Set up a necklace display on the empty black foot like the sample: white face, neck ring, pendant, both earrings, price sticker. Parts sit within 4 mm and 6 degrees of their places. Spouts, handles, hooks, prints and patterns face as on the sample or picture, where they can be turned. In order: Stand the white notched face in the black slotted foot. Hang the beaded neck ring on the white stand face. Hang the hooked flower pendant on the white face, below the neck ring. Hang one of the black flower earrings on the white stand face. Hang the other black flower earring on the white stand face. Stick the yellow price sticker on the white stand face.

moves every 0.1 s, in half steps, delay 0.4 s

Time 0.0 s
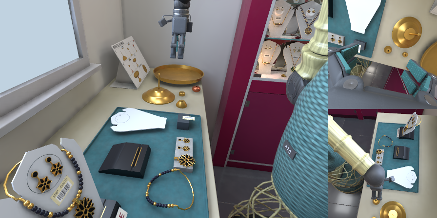C531 R517549448500600500514500599112e600439377

hold
B495500500
B482500500
B466500500
B456500500
B454500500
B460500501
B473500501
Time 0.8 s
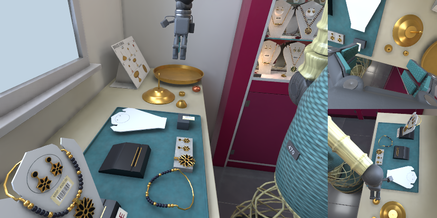C531 R521549447500600500514500599112e603439377

hold
hold
hold
hold
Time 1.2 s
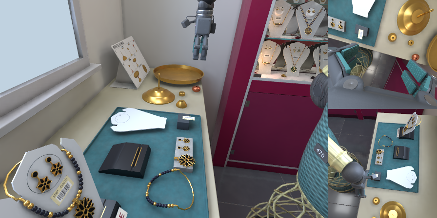C531 R540549444500600500514500599112e621439374

hold
hold
hold
hold
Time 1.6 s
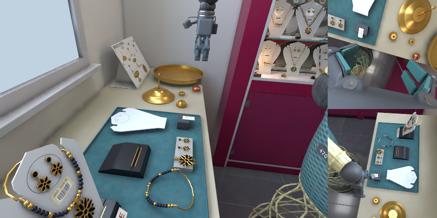C531 R541549444500600500514500599112e624439374

hold
R489508494499500496500
R475518486499500492500
R455534475497500484500
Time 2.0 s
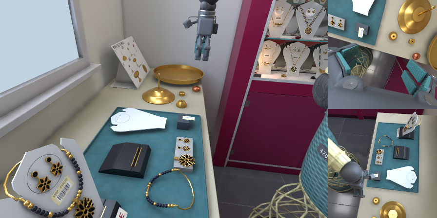C531 R541549444500600500514500599112e624439374

R442544467496500478500
R431554461496500474500
R426558457495500472500e399542527
R426560457497500470500e401546540
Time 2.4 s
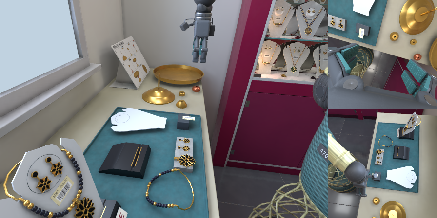C531 R537551442504600500514500599112e620440374

R428560459495500472500e405546554
R428560457495500472500e404556544
R428560457495500472500e401570524
R430564457495500472500e398582511
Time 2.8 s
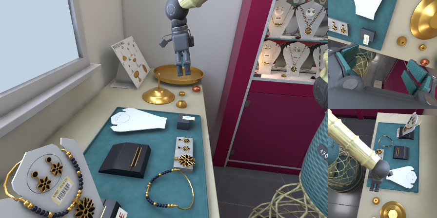C531 R522563434524597497514500599112e599448376

R434568456496502474500e402588508
R438570455496502474500e406594509
R446572456494500473500
R461574460494500475500e427588534
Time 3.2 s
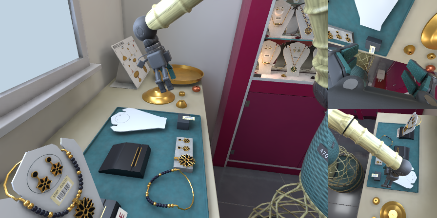C531 R506576425545589495514499599112e577461384

R476572465496500476500e444576540
R492554477497500482500
R502534486498500490500
R503514491499502496500
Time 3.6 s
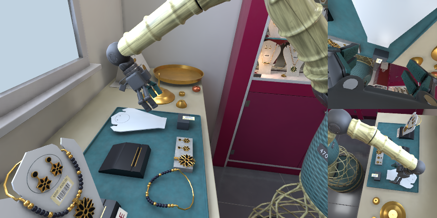C531 R493592415562578492514499599112e557482386

hold
R500500502
hold
hold
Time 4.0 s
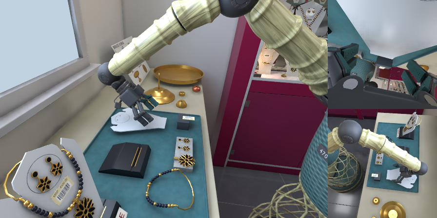C531 R491602411571570491514499599112e547495391

hold
R506506499
R514512498
R522522498
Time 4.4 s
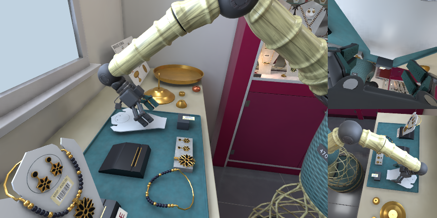C531 R491603411571570490515499599112e547495391

R526528500
R522528498498498500500
R512520498
R506510499500500500500
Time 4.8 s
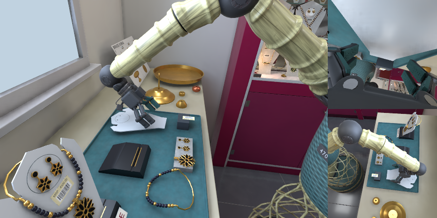C531 R493604410571570490515499599112e547495391

hold
hold
R500498500500500500460
R500500500500500500460
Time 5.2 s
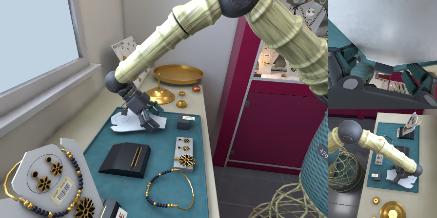C531 R497610410571570490514500599112e547495391

R500500500500500500460
R500500500500500500490
R500498500500500500490
R500486500500500500490
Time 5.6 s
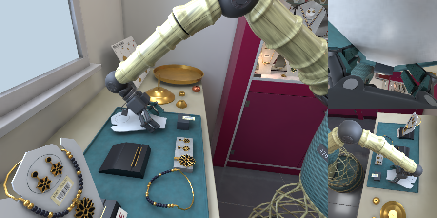C531 R497610410571570490514500599108e547495391

R500476500
R502480498
R502492498
hold
hold
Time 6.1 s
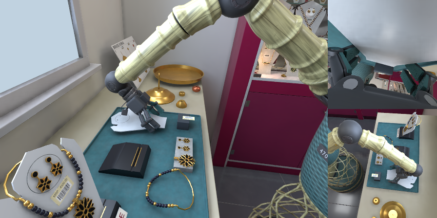C531 R497609410571569490514500599107e547494391

hold
hold
R498500500506500499500
R500498498512500498500
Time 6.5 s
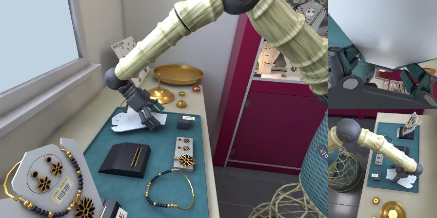C531 R497606410571570490514500599107e548493391

R499498496522500498500e499502472
R499496496530500497500e500502476
R499492494536500494500e499502484
R499490492538500494500e501502492
R500486490538500494500e499502494
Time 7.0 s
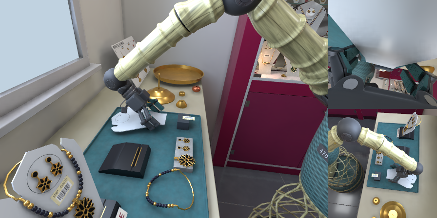C531 R497606410572570494514494599107e548493388

R500482488538500494500e499502496
R500480486538498494500e497504496
R499482484538498494500e495508497
R497484482538500494500e494514487
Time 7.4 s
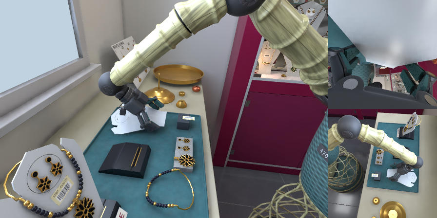C531 R497605409574566512514467593107e548494385

R497484480538500494500e491518481
R498484478538500494500e492520475
R498482478536500496500e494520462
R497482480531496501500e500508465
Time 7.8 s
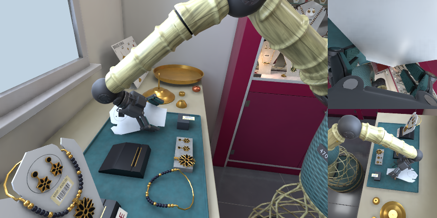C531 R496600406576557530512442580107e548494384

R497482484526492510500e509488482
R498482488517488519500e520466499
R496482488511486529500e528452510
R493484485505484534500e532446523
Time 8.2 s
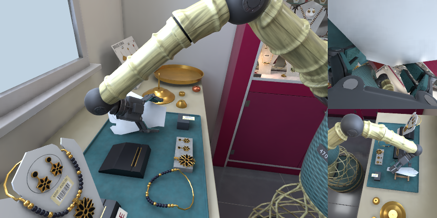C531 R496597401578545544510422561107e547498378

R489486480504482534500e535446515
R486488476499482533500e535450504
R485490472497482533500e533452515
R485492468495480533500e534456513
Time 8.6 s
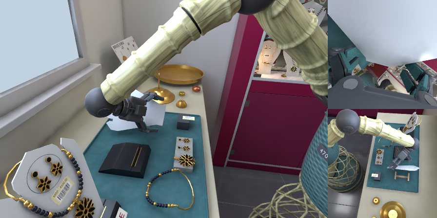C531 R495593398566550556518417552106e550492377

R480494467493480534500e538458496
R479496461491482532500
R479496459487480531500
R479500459484480529500
